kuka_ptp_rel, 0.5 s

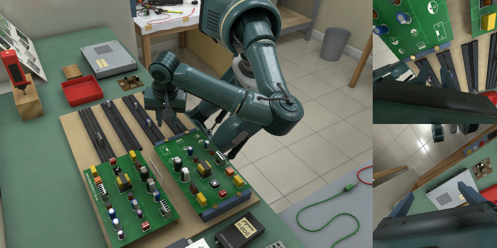R joints 117 55 -98 112 -71 97 -122, 401 -229 208, 0 0 -100, 0 100 0, 110. L joints -3 74 13 122 -90 102 106, 329 377 86, 0 -16 -99, 97 -24 4, 29. Torso joints 334. Base. Camera 371 1035 656, -12 -74 -66, -99 15 0

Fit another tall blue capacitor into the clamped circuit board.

R: PTP_REL {A1 0.04, A2 -0.01, A3 0.02, A4 -0.05, A5 0.05, A6 0.06, A7 -0.03}
L: PTP_REL {A1 23.61, A2 -0.71, A3 -25.69, A4 -0.47, A5 -0.18, A6 -2.16, A7 -9.23}
